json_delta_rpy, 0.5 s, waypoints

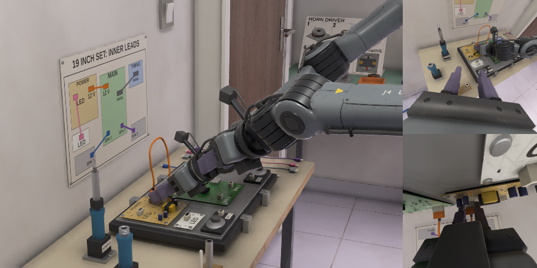R 650 86 68, 80 -7 -59, 9 100 0, 23. L 447 316 251, 63 -52 -57, -64 -77 0, 40. Base. Camera 169 1344 645, 27 -91 -30, -96 -28 0

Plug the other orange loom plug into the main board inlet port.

{"right": {"position": {"x": -3.0, "y": -3.2, "z": -10.5}, "rotation": {"roll": -0.2, "pitch": 1.0, "yaw": 0.0}, "grip": 0.00}, "left": {"position": {"x": -1.1, "y": -0.2, "z": -0.2}}, "base": {"forward": 0.1, "left": -0.1, "turn_left": 0.0}}
